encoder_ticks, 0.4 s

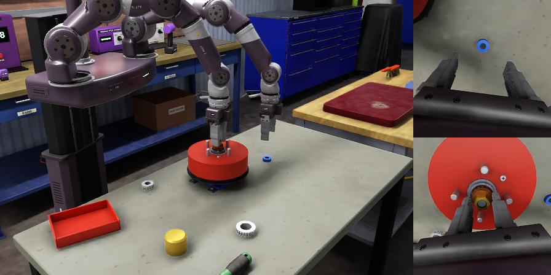R joints -33 49 26 76 0 29 37, 433 50 145, -1 0 -100, 9 100 0, 35. L joints 6 64 17 62 0 36 -7, 553 245 116, 1 0 -100, 0 100 0, 80. Torso joints 907. Base. Camera 869 -1058 668, -36 84 -40, 92 39 -1
1677,2608,2344,2917,2053,2376,2471,35,2122,2777,2246,2758,2049,2453,1974,80,907,0,0,2048

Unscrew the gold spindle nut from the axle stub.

1677,2623,2323,2934,2054,2362,3028,35,2122,2772,2275,2731,2049,2456,1974,80,911,0,0,2048
